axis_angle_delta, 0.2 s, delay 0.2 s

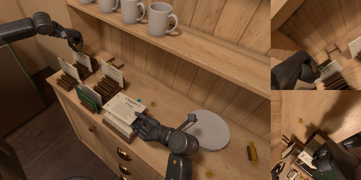R 481 -46 149, -12 99 6, 11 7 -99, 1, tips 15 38 124, 21 54 125, 4 53 125, -12 50 122, -28 50 110. L 509 459 173, 9 2 -100, -97 -20 -9, 5, tips 15 -33 124, 15 -62 126, 6 -43 74, -10 -41 66, -21 -39 60. Base. Camera 219 -300 726, 45 47 -76, 75 -66 3

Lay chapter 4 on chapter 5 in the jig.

right position: 0.0 0.1 -1.6; rotation: 0.61 0.70 -0.38 0.1; gripper: 0.0; thumb: 0.0 1.4 -0.5; index: 0.0 -0.8 -0.3; middle: 0.1 -0.2 -0.1; ring: 0.0 -0.1 -0.1; little: 0.0 0.1 0.0
left position: 0.1 0.0 -1.9; rotation: -0.18 0.47 -0.86 0.6; gripper: 0.3; thumb: 0.0 -0.2 0.0; index: 0.1 0.4 0.0; middle: 0.0 0.0 0.0; ring: 0.0 0.0 -0.1; little: 0.0 0.0 0.0
base: 0.0 0.0 0.0
